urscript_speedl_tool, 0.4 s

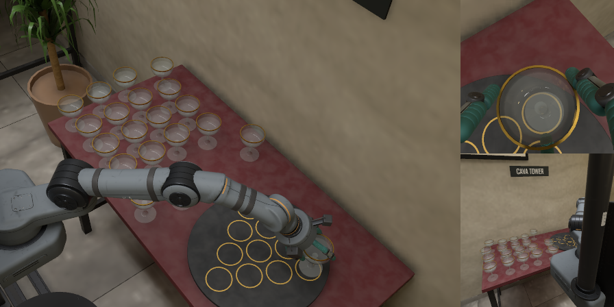R 351 1274 782, 54 82 18, 67 -29 -68, 90. Base. Camera 1416, 6 75 66, 100 -8 0

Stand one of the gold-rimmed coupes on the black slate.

speedl(in_tool([-0.019, -0.020, 0.045, -0.02, 0.01, 0.00]), a=5)
rq_move(102)
set_base([0.000, 0.000, 0.000])
